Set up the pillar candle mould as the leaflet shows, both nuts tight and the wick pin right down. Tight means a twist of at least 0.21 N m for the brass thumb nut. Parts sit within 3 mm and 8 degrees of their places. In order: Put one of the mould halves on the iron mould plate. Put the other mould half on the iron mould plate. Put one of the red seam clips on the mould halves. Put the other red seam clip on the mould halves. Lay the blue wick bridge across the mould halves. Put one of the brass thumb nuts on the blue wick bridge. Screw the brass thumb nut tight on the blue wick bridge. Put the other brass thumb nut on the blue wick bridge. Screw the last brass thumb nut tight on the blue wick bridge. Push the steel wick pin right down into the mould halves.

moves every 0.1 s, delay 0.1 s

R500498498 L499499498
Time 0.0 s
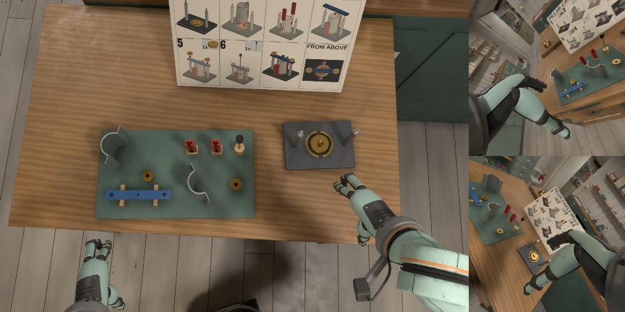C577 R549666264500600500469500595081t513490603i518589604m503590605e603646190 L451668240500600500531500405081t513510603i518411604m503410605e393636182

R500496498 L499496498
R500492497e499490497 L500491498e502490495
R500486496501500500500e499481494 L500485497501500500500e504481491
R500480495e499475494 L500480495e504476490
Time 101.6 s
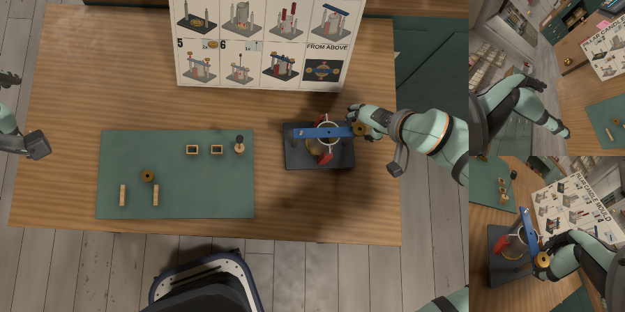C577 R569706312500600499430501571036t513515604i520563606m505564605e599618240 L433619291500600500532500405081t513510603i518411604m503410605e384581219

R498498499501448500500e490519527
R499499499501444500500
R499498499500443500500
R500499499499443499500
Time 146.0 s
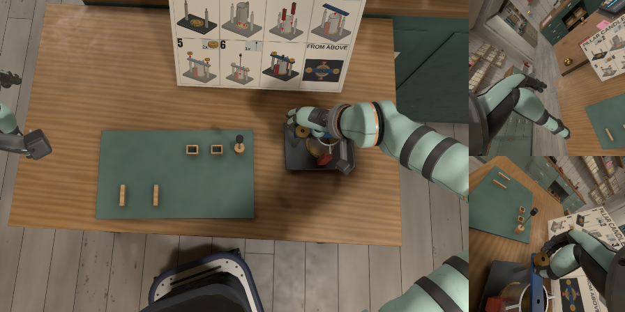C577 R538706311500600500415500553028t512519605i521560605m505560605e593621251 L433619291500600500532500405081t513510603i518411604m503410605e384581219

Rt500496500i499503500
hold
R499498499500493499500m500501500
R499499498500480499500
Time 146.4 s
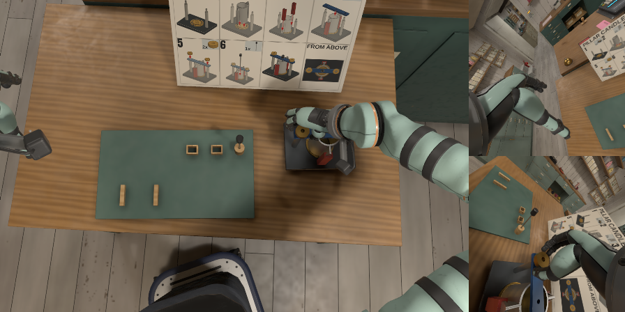C577 R538706311500600500415500553035t513515605i520564605m505563605e594621251 L433619291500600500532500405081t513510603i518411604m503410605e384581219

R499500498500466500500
R500499499500455500500
R499498500500449500500
R499498499500447500500
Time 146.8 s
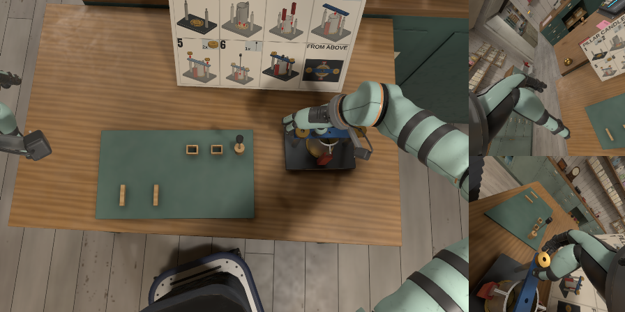C577 R538706311500600500400500508036t513515605i520564605m505564605e591626256 L433619291500600500532500405081t513510603i518411604m503410605e384581219

R499498499500446500500
R499498499500446499500
R499498498500447498500e463502531
R499498498500447498500
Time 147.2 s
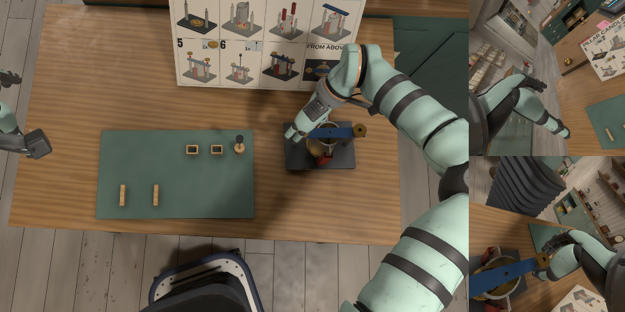C577 R538706311499600501433500426036t513515605i520564605m505564605e576632271 L433619291500600500532500405081t513510603i518411604m503410605e384581219

R499497499500447498500
R500497499500446498500
R500498499501446499500
R500498499501446499500
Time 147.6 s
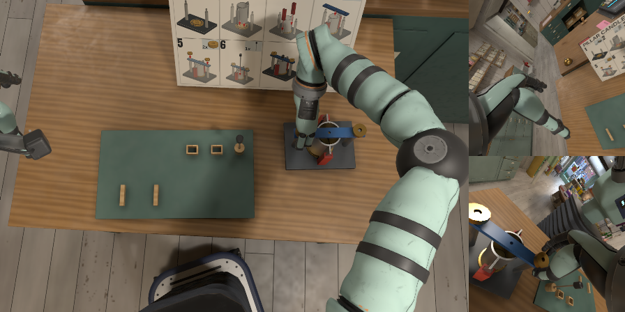C577 R538706311499600500498500400036t513515605i520564605m505564605e566630277 L433619291500600500532500405081t513510603i518411604m503410605e384581219

R500498499501447498500
R500498499501447498500
R500498499501446498500
R500498499501446499500
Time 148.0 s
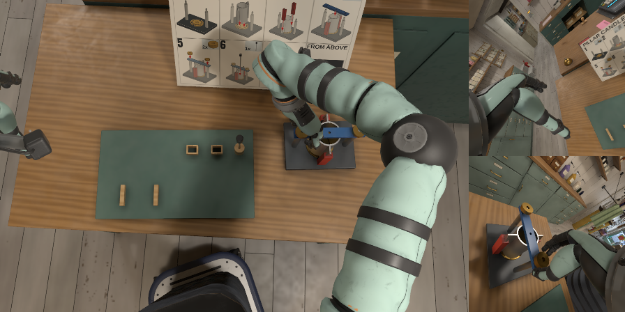C577 R538706311499600500578501437036t513515605i520564605m505564605e559621280 L433619291500600500532500405081t513510603i518411604m503410605e384581219

R500498499500447499500
R500498499500447500500
R499498499501447500500
R500498499501448500500
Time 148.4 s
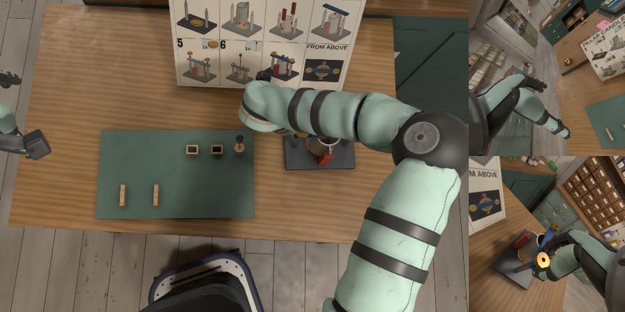C577 R538706311500600499600500505036t513515605i520564605m505564605e562616278 L433619291500600500532500405081t513510603i518411604m503410605e384581219

R500498499500453500500t500506500i500495500m500495500
R499498498500462500500
R499498498501475500500m500495500
R500498499501490501500t500501500i500499500m500499500
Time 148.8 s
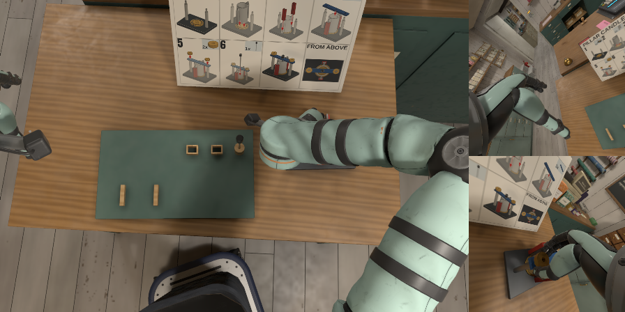C577 R538706311500600500572500569029t513519605i520560605m505560605e570612272 L433619291500600500532500405081t513510603i518411604m503410605e384581219

R500499499500499501500t500505499i500498500m500498500
R499499499500502500500t501511497i500495499m500496498
R499498499500509500500t501513497i499494499m500495498
R500498499500519500500
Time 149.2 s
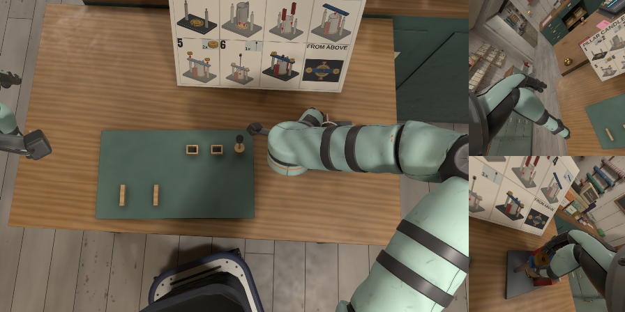C577 R538706311500600500566500575025t513521604i520559605m505558605e572612270 L433619291500600500532500405081t513510603i518411604m503410605e384581219

R500498499500531500500t502513497i499494499m500494499
R500498499500544500500
R500498500500551500500
R500498499500553499500t502513497
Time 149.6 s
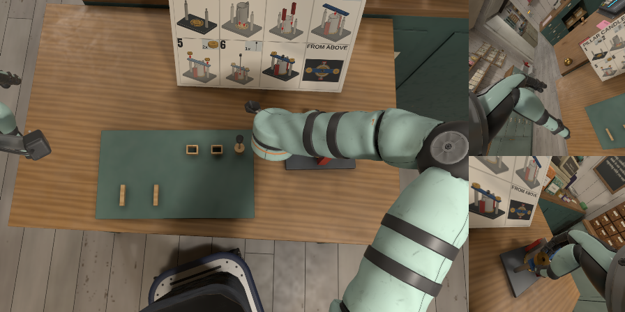C577 R538706311499600500596501528023t512521604i520558605m506557605e563615277 L433619291500600500532500405081t513510603i518411604m503410605e384581219

R500498499500553499500t502511497i500496499m499496498
R500498499500553500500t502510498m499497499
R500498499500553500500t502509498i500497499
R500498498500552500500t503508498i499497499m500497499
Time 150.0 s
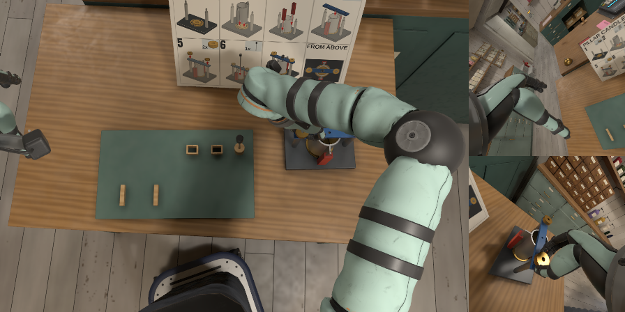C577 R537706311500600500591500459024t512521604i520558605m505557605e559620280 L433619291500600500532500405081t513510603i518411604m503410605e384581219

R500498498500552500500
R501498499500553500500t502509498i499496499
R501498498501553501500t502511498i499495499m500496499
R500498498501553500500t502513497i499494499m500495498
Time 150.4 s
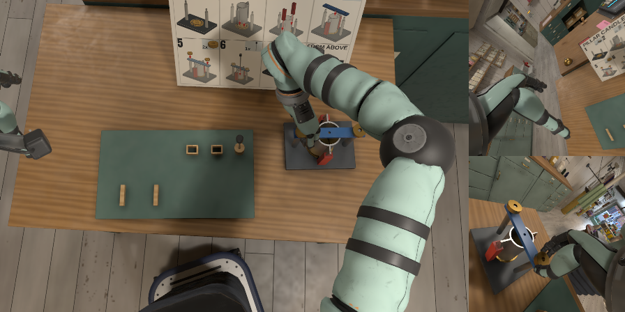C577 R537706311500600500533499406024t513521604i520558605m505557605e561627280 L433619291500600500532500405081t513510603i518411604m503410605e384581219

R500498498500553500500
R501498498500553501500e528505483
R501498498501553501500t502511497m500496499
R500498498501553500500i500495499m500497499
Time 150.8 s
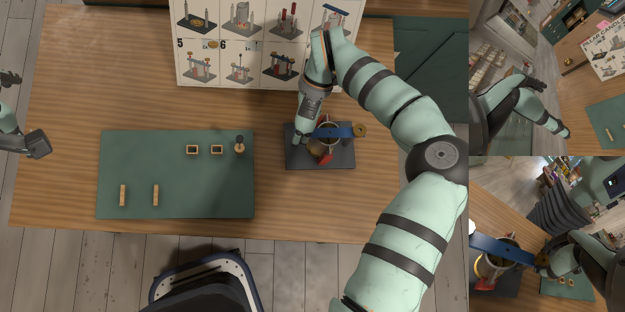C577 R538706311500600500454500411023t512521604i520558605m505557605e572632274 L433619291500600500532500405081t513510603i518411604m503410605e384581219

R500498498500553500500t502510498i500496499
R500498498500553501500t502510498
R500498498501553501500
R500498498501553500500t503509498
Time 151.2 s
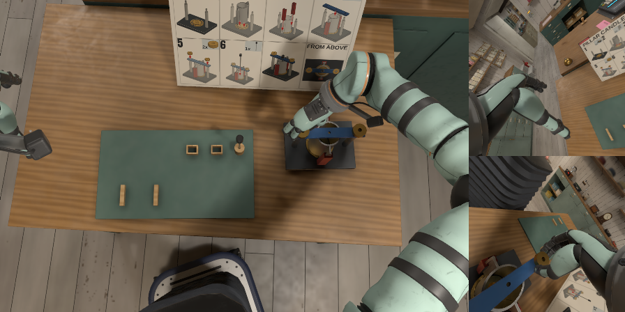C577 R538706311501600499404501471024t512521604i520558605m505557605e586630262 L433619291500600500532500405081t513510603i518411604m503410605e384581219

R499498498501549501500i499496499
R499498498501540501500
R499498498501527501500t501505499i500498500m500498500
R499497498501514501500t499500500i501500500m500500501
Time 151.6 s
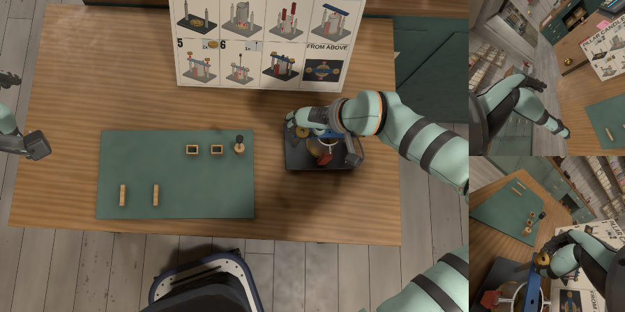C577 R538706311501600499409501542024t513521604i520558605m505557605e593624252 L433619291500600500532500405081t513510603i518411604m503410605e384581219

R499497498501505500500t500499500i500501500m500501500
Rt500499500i500502500m500502499
R499498498t501498500i500502500m500502499
Rt501497500i500503500m500503500
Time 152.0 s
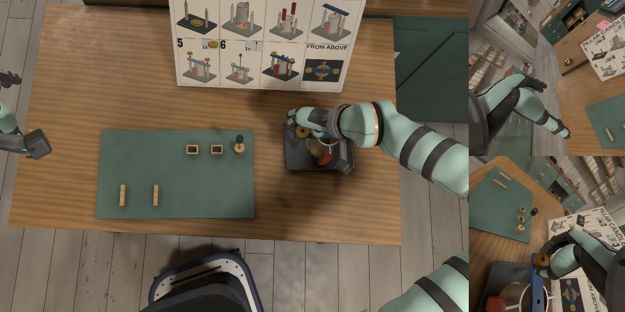C577 R538706311500600500415500553027t512519605i521560605m505559605e594622251 L433619291500600500532500405081t513510603i518411604m503410605e384581219

Rt501495500i500504500m500504500
Rt500496500
Rm500502500
R499499499500493500500i499500500
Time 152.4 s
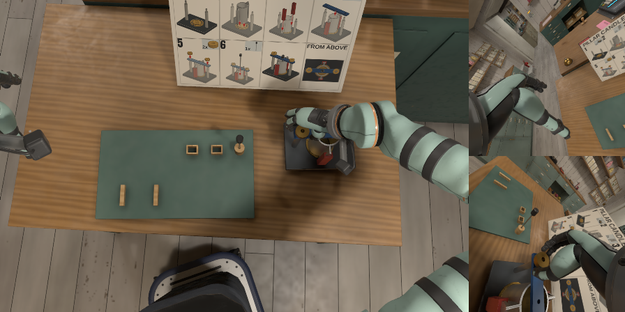C577 R538706311500600500415500553036t513515605i521564605m506563605e594622251 L433619291500600500532500405081t513510603i518411604m503410605e384581219

R500499499500479500500
R500499499500465500500
R499499499500454500500
R498498499500447500500e480516528
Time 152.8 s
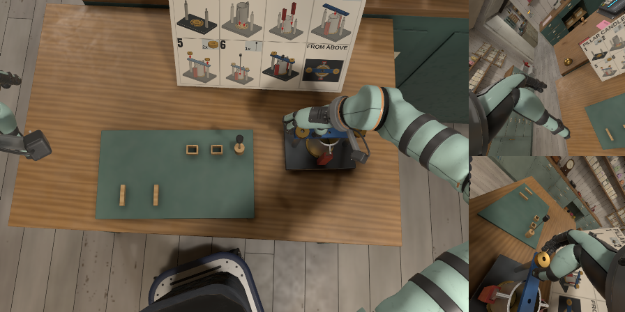C577 R538706311500600500401500516036t512515605i520563605m505563605e593625253 L433619291500600500532500405081t513510603i518411604m503410605e384581219

R499498499500445500500
R499498499500444499500
R499498498500445499500
R499498498500445499500
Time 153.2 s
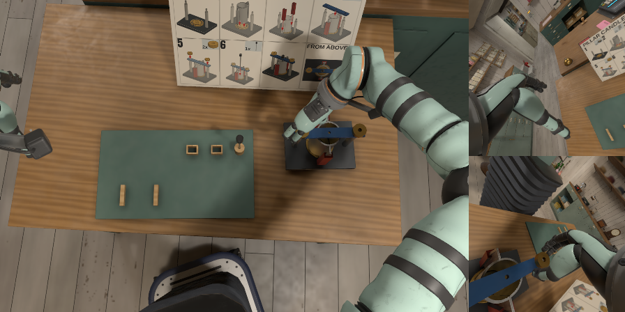C577 R538706311499600500429499430036t512515605i520563605m505563605e579633269 L433619291500600500532500405081t513510603i518411604m503410605e384581219

R499498499501445498500
R499498499501445498500e464490522
R500498499500445498500
R500497499500445498500
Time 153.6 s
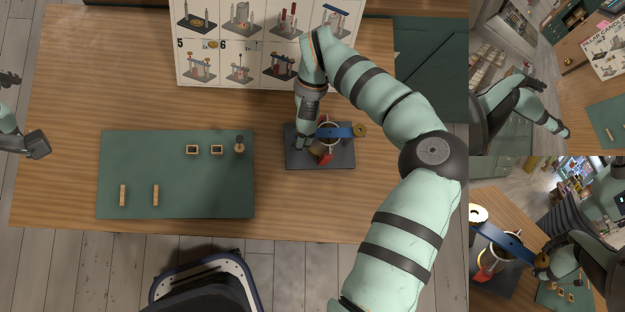C577 R538706311498600500504500400036t512515605i520563605m505563605e565629278 L433619291500600500532500405081t513510603i518411604m503410605e384581219

R500497499501445498500
R500498499501444499500
R500498499501444499500
R500498499501445499500
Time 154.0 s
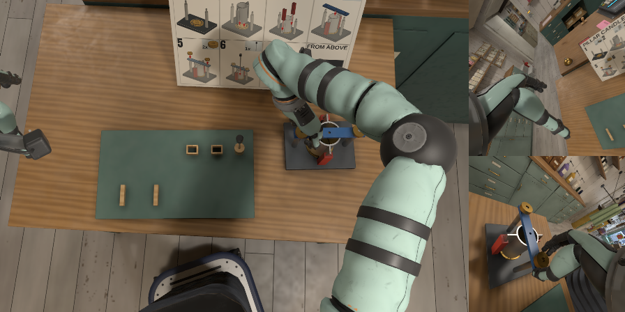C577 R537706311499600500570501429036t512515605i520563605m505563605e560624280 L433619291500600500532500405081t513510603i518411604m503410605e384581219

R500498499501445499500
R500498499501445499500
R500498499501446499500
R500498499500446500500
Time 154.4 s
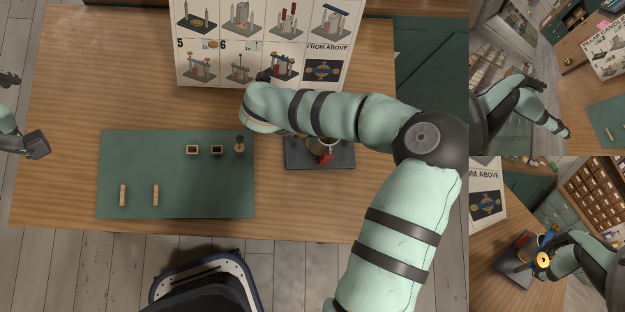C577 R538706311500600500600500506036t512515605i520563605m505563605e561617278 L433619291500600500532500405081t513510603i518411604m503410605e384581219

R500498499500446500500
R499498498501451500500t500506500i500495500m500496500
R499498498501460500500
R500499499500474501500i500495500m500496500
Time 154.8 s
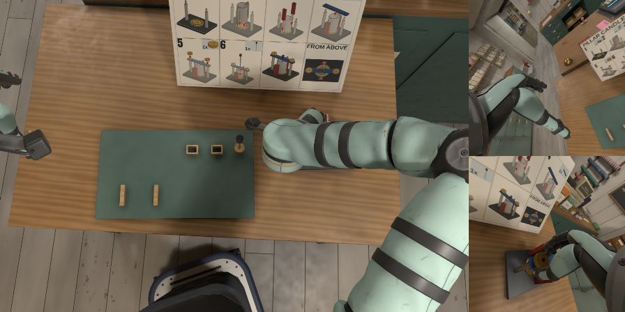C577 R537706311500600500566500575032t513517605i520561605m505562605e570612272 L433619291500600500532500405081t513510603i518411604m503410605e384581219

R500499499500490501500t500501500i500499500
R500498499500499500500t500504499i500498499
R499498499500502500500t501509498i500496499m500497499
R499498499500509500500t501513497i499494499m500496499
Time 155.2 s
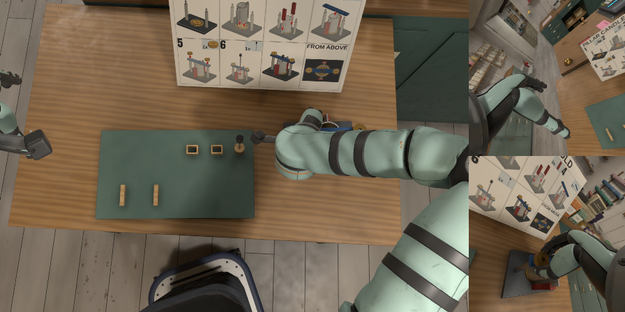C577 R538706311500600500554500584026t513520604i520559605m505559605e575611268 L433619291500600500532500405081t513510603i518411604m503410605e384581219

R500498499500520500500
R500498499500533500500t502513497i499493499m500495499
R500498500500545500500i500492498m499494498
R500498500500552500500
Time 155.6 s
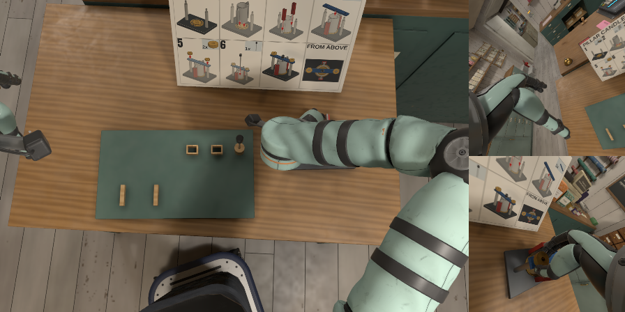C577 R538706311499600500582501558024t512521604i520557605m506557605e570612272 L433619291500600500532500405081t513510603i518411604m503410605e384581219

R500499499500555499500m500496499
R500498499500555499500t503512497i499495499m500497499
R500498499500554500500
R500498499500554500500t503511498
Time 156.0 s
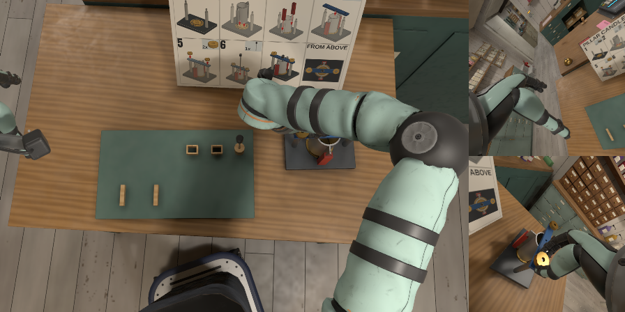C577 R538706311500600500598500479023t511521604i520557605m505557605e561617278 L433619291500600500532500405081t513510603i518411604m503410605e384581219

R500498499500555500500t503510498i499495499m500497499
R500499499500555500500
R501498498500554500500t503509498m500497499
R501498498501554500500i499495499
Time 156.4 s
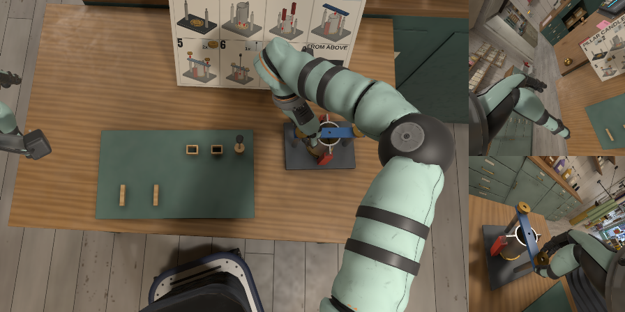C577 R537706311500600500549500413024t512521604i520557605m505558605e560625280 L433619291500600500532500405081t513510603i518411604m503410605e384581219

R501499498501554500500t502508498m500498499
R501498498500555500500i499496499
R501498498500555501500m500498500
R501498498501555501500t503511498i499495499
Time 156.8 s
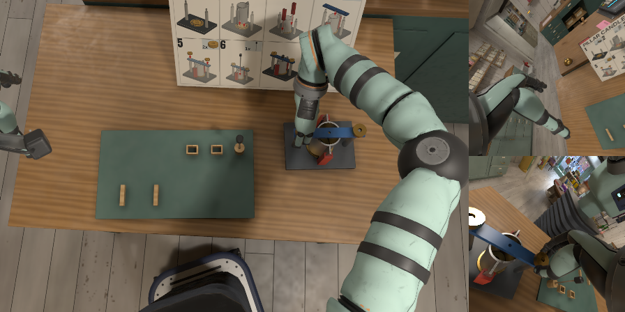C577 R537706311500600500469500405024t512520604i520557605m505557604e568631276 L433619291500600500532500405081t513510603i518411604m503410605e384581219

R500498498501554500500t503513497i499494498m500496499
R500498498500554500500e531495474
R500498498500555501500t503512497
R500498498501556501500i500495499m500497499
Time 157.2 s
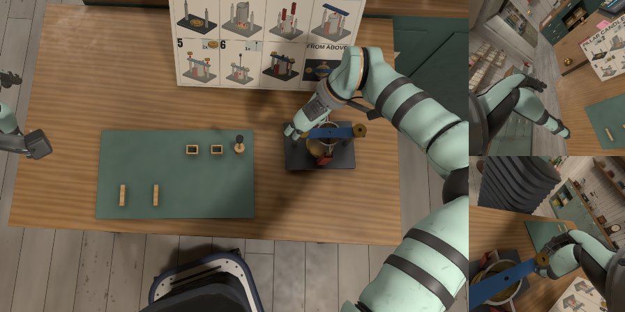C577 R538706311501600499409501459024t512521604i519557605m506557605e583632266 L433619291500600500532500405081t513510603i518411604m503410605e384581219

R500498498501555501500
R500498498501550501500
R500498498501541500500
R499498498501528500500t501506499i499497499m500498499
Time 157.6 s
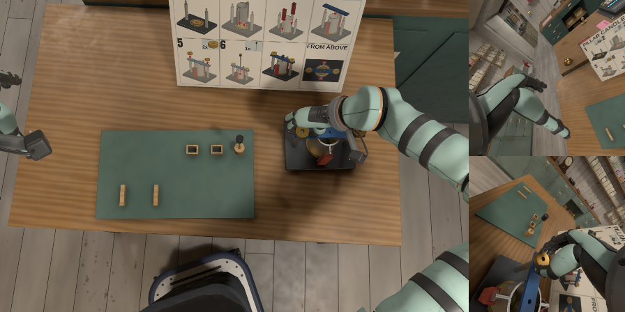C577 R538706311501600499409501542024t513522604i520558605m506558605e593624252 L433619291500600500532500405081t513510603i518411604m503410605e384581219

R498497498501514501500t500499500i500499500m500499500
R499497498501505501500t500499500i500501500m500501500
Rt501499500i500502500m500502500
R499498498t501498500i500502500m500502500
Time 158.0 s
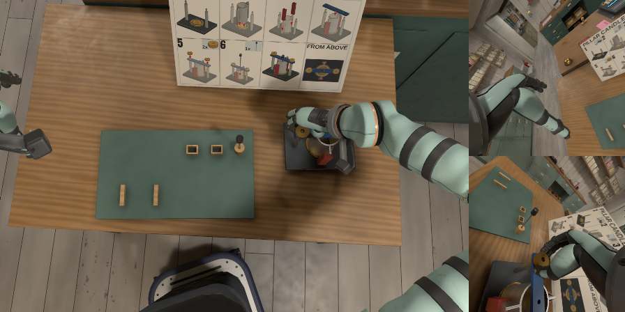C577 R538706311500600500415500553027t512519604i520559605m506559605e594622251 L433619291500600500532500405081t513510603i518411604m503410605e384581219

Rt501497500i500503500m500503500
Rt500496500i500504500m500504500
hold
Rt500498500
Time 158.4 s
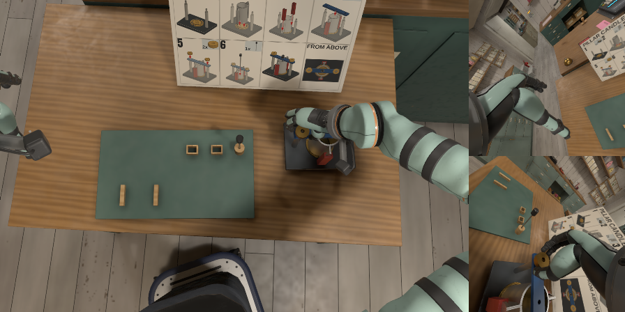C577 R538706311500600500415500553034t512516604i520562605m506563605e594622251 L433619291500600500532500405081t513510603i518411604m503410605e384581219

R500499499500493499500
R500499499500479499500
R499499499500465500500
R499499499500454501500
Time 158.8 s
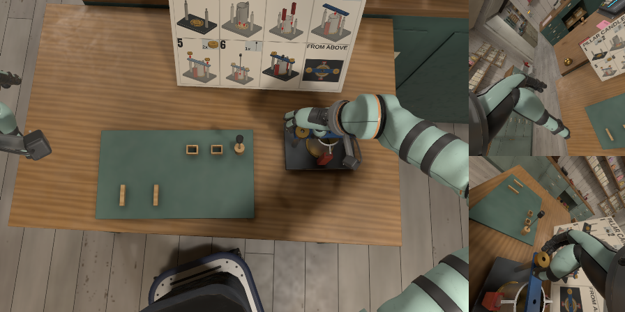C577 R538706311500600500403500525036t512515604i520563605m506564605e593626253 L433619291500600500532500405081t513510603i518411604m503410605e384581219

R499498499500448500500
R499498499500446500500
R499498499500446500500e469509532
R499498499500446499500
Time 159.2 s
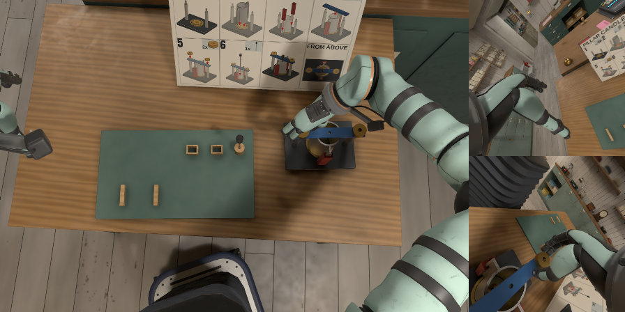C577 R538707311499600500410499457036t512515604i520564605m506564605e586632262 L433619291500600500532500405081t513510603i518411604m503410605e384581219

R499497499500445498500
R499497498500445498500
R499498498501446499500
R500498499501446499500
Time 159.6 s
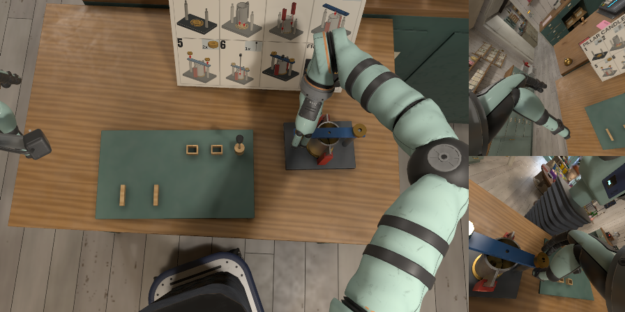C577 R538706311498600500471500404036t512515604i520564605m506564605e572632274 L433619291500600500532500405081t513510603i518411604m503410605e384581219

R500498499501445498500
R500498499501445498500
R500498499501445498500
R500498499501445498500
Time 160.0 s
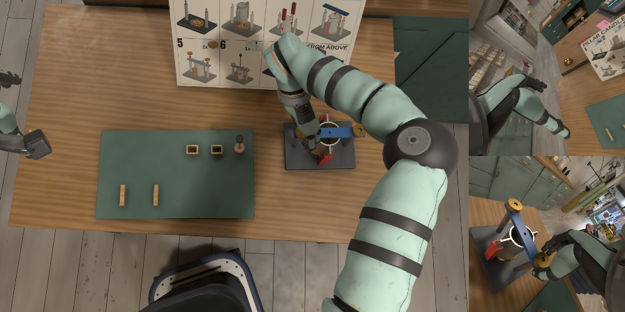C577 R538706311498600500551501414036t512515604i520564605m506564605e562627279 L433619291500600500532500405081t513510603i518411604m503410605e384581219

R500498499501445499500
R500498499501446499500
R500498499501446499500
R500498499500446499500
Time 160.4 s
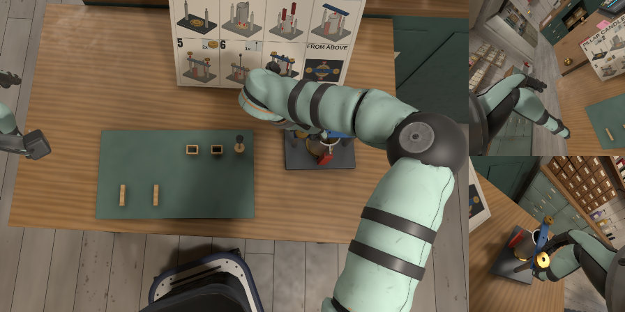C577 R538706311499600500598501481036t512515604i520564605m506564605e561620279 L433619291500600500532500405081t513510603i518411604m503410605e384581219

R500498499500447500500
R499498499500447500500
R499498498501451500500t500505500i500495500m500495500
R500498498501460500500
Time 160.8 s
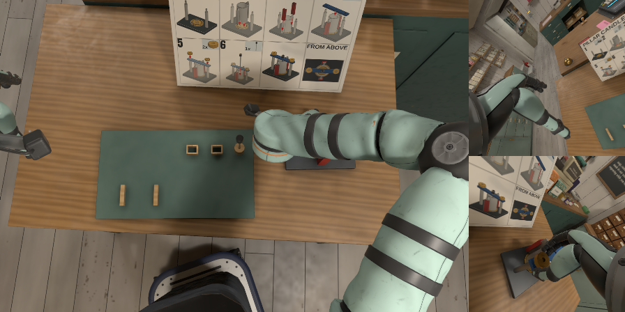C577 R538706311500600500581500559036t512515604i520563605m506564605e567614274 L433619291500600500532500405081t513510603i518411604m503410605e384581219

R500498498500474500500t500505500i500495500
Rt500501500i500499500m499500500
R499499500500500501500t500505499i499497499m500498499
R499499500t501510498i499495499m500496499
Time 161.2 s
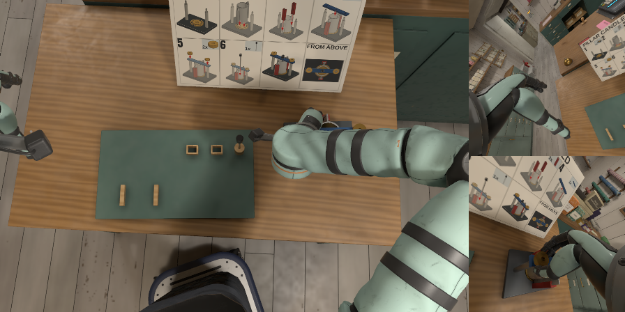C577 R538706311500600500558500582027t513520604i520559605m505560605e574612269 L433619291500600500532500405081t513510603i518411604m503410605e384581219

R499498499500509500500t501508498
R500498499501520500500t501509498m500496499
R500498499501532500500i500495499m500495499
R500498499500545500500t502510498
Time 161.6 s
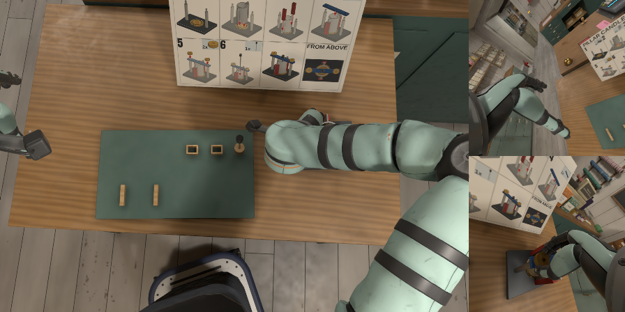C577 R538706311500600500574500567024t512521604i520557605m506558605e572613271 L433619291500600500532500405081t513510603i518411604m503410605e384581219

R500498499500552500500t502512498i499495499
R500498499500554500500t503513497i499495499m499495499
R500498499499554500500t503514496i499494498m499494498
R500498499499554500500t503513497i499494499
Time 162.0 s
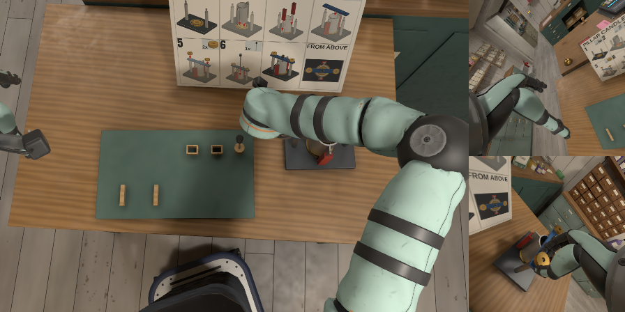C577 R538706311499600500600501495023t512521604i520557605m505557605e563617277 L433619291500600500532500405081t513510603i518411604m503410605e384581219

R500498498500554500500t503511498m500495499
R500498498500553500500i499495499
R500498499500553500500t502510498m500496499
R500498499500554500500t501508498i499496499m500497499
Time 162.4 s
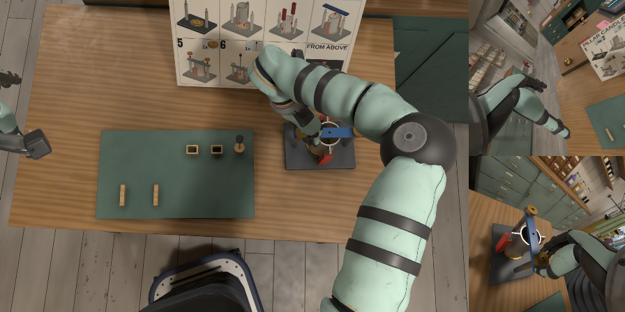C577 R538706311500600500564500423023t513521605i520557605m505557605e560624280 L433619291500600500532500405081t513510603i518411604m503410605e384581219

R500498498500554500500t501506499i499497499m500498499
R500499498500553500500t501504499i499498499m500499499
R500499498500553500500
R500498498501554500500t502506499e528507484
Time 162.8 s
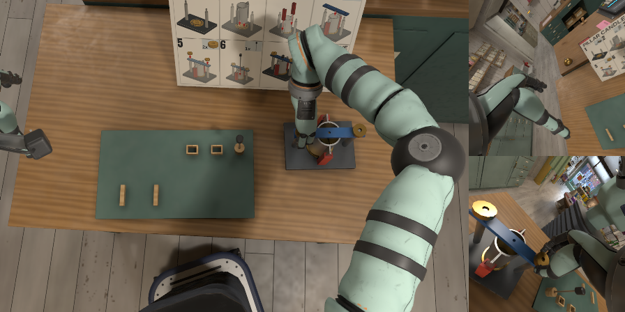C577 R538706311500600500487500401024t512520605i520557605m505557605e566631278 L433619291500600500532500405081t513510603i518411604m503410605e384581219

R500498498501549500500t502510498i500496499m500497499
R500498498500540501500t503514497i499494499m500495499
R500498498500528501500t503514496i499493499m500494498
R499498498501515501500
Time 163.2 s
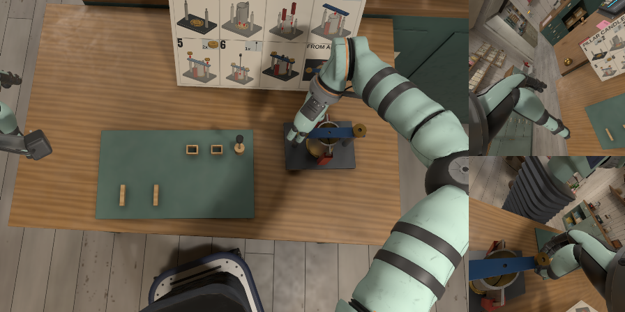C577 R538706311500600499428500431023t511521604i520557605m505557605e578633270 L433619291500600500532500405081t513510603i518411604m503410605e384581219

R499498498t504512497i499494499m500495498
R499498498501501500500t505510498i499495499m500496499
Rt505509498i499496499
R499498498500500500500t505508498i499497499m500497499
Rt505507499
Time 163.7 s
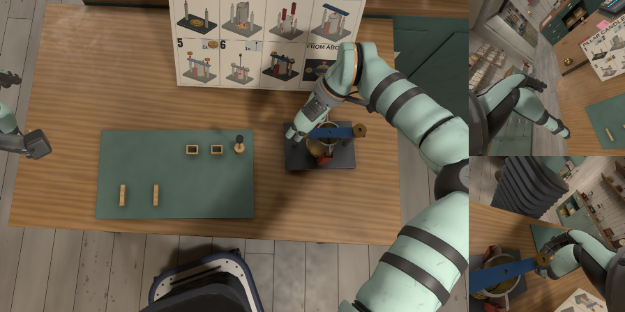C577 R538706311500600500422500437023t511521604i520557605m505557605e581633267 L433619291500600500532500405081t513510603i518411604m503410605e384581219

Rm500498499
Rt505516496i499494498m500494498
Rt506527491i498488497m499489496
Rt507535485i498484495m499485494
hold
R499498498500504500500t507534484i497483494m500484493
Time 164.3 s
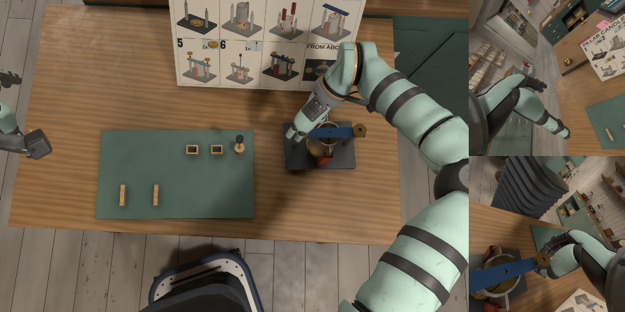C577 R538706311500600500422500437021t512522604i521556605m505556605e580633268 L433619291500600500532500405081t513510603i518411604m503410605e384581219

R499498498500510500500
R500498498500517500500
R500498498500525500500
R499498498500530500500
